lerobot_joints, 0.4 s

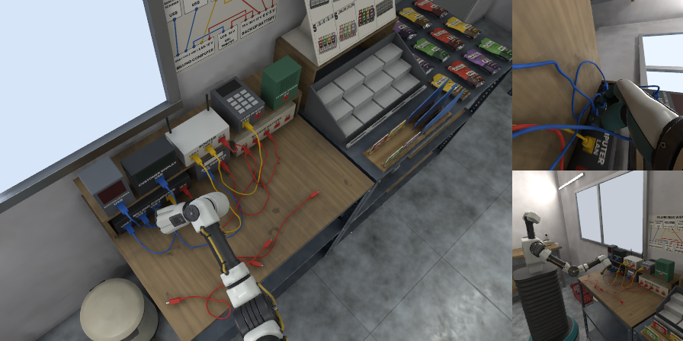R joints 43 20 65 61 -73 -115, 673 -295 867, 71 0 -71, 0 100 0, 3, tips 15 34 124, 16 60 126, 7 45 63, -10 42 56, -22 42 51. Torso joints 332. Base. Camera 164 -166 1967, 36 -36 -86, -66 -75 5
{"j1.pos": 42.6, "j2.pos": 20.4, "j3.pos": 65.0, "j4.pos": 61.2, "j5.pos": -73.1, "j6.pos": -114.8, "grip.pos": 4, "thumb_x.pos": 15.1, "thumb_y.pos": 33.9, "thumb_z.pos": 124.4, "index_x.pos": 15.5, "index_y.pos": 59.5, "index_z.pos": 125.7, "middle_x.pos": 6.6, "middle_y.pos": 45.2, "middle_z.pos": 62.7, "ring_x.pos": -10.4, "ring_y.pos": 41.9, "ring_z.pos": 56.3, "little_x.pos": -21.8, "little_y.pos": 41.5, "little_z.pos": 51.2, "t1.pos": 331.9, "forward.pos": 0.0, "left.pos": 0.0, "turn_left.pos": 0.0}

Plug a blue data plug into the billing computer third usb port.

{"j1.pos": 46.6, "j2.pos": 22.6, "j3.pos": 54.7, "j4.pos": 72.1, "j5.pos": -72.3, "j6.pos": -123.8, "grip.pos": 0, "thumb_x.pos": 18.6, "thumb_y.pos": 60.8, "thumb_z.pos": 113.1, "index_x.pos": 20.9, "index_y.pos": 32.3, "index_z.pos": 113.6, "middle_x.pos": 6.6, "middle_y.pos": 45.2, "middle_z.pos": 62.6, "ring_x.pos": -10.5, "ring_y.pos": 41.5, "ring_z.pos": 56.1, "little_x.pos": -21.4, "little_y.pos": 41.5, "little_z.pos": 51.0, "t1.pos": 331.9, "forward.pos": 0.0, "left.pos": -0.2, "turn_left.pos": 0.0}
